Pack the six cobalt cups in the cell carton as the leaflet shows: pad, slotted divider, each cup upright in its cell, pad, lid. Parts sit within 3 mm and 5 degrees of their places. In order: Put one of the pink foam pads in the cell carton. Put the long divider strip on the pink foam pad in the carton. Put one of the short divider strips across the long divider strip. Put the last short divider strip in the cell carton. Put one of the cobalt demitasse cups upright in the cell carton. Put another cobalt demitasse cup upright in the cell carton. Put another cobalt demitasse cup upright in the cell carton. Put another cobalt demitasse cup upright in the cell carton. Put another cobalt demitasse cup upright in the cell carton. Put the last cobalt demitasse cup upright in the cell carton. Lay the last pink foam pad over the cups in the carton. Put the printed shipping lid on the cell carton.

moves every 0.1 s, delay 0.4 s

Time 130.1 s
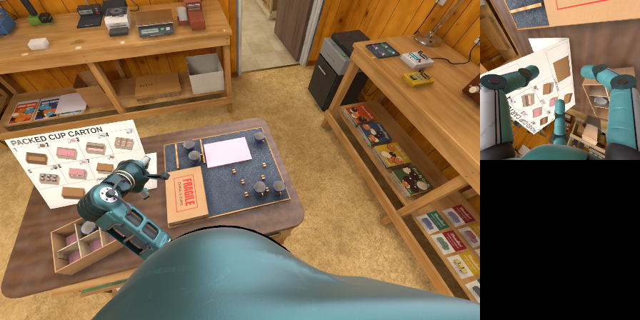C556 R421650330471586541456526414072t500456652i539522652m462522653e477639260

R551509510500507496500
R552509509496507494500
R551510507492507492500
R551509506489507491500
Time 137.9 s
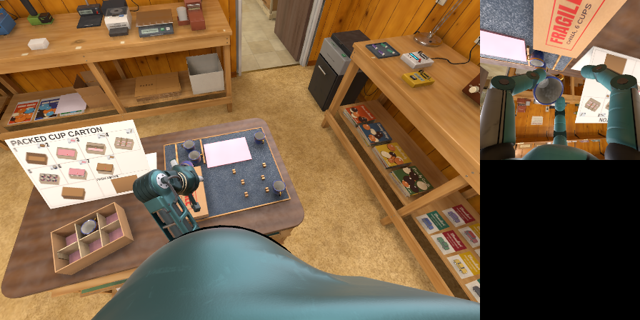C556 R452658337469576557405470489060t500467653i539522652m467519654e489643259

R497499500500500501500
R480496498501502508500
R462494497502504515500
R454493496500505517500
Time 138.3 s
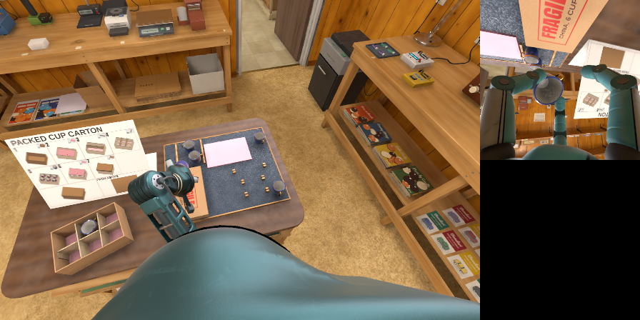C556 R450657337467575557406467490060t500467653i539522652m467519654e488643259

R453492496498505517500
R453492496495505518500
R454493495493504518500
R456493494492503517500
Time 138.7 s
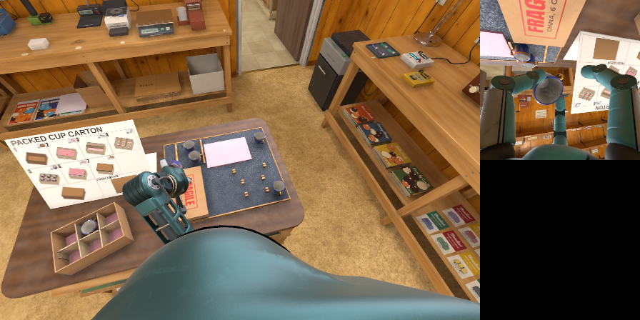C556 R444656336463572559409459492060t500467653i539522652m467519654e487642259

R458494493491503515500
R460496491488504514500
R463498489487505513500
R466499487486505511500
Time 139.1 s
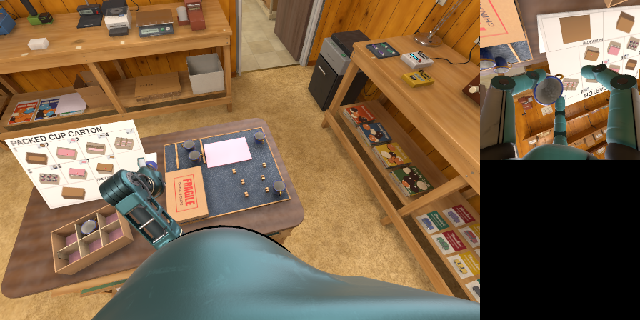C556 R420652334448562559424435503060t500467653i539522652m467519654e479639263

R468500485485505510500
R470502483484506509500
R472504482484506507500
R474504480484506506500
